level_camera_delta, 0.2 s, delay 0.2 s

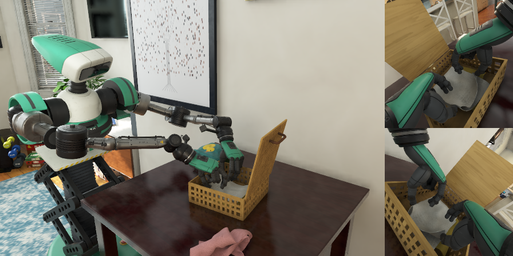R 67 550 977, 24 97 -2, 95 -24 -21, 37, tips 15 21 124, 24 73 125, 6 72 125, -10 40 66, -22 39 59. L 118 556 1059, -17 97 -16, -49 6 87, 36, tips 15 -21 124, 24 -72 125, 7 -72 125, -10 -40 66, -22 -39 60. Camera 1352, -1 32 95, 100 3 0

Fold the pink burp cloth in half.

R498500501500500500501t500500500i500501500m500500500r500500499l500500500 L498500501500500500499t500500500i501500501r500499500l500500500
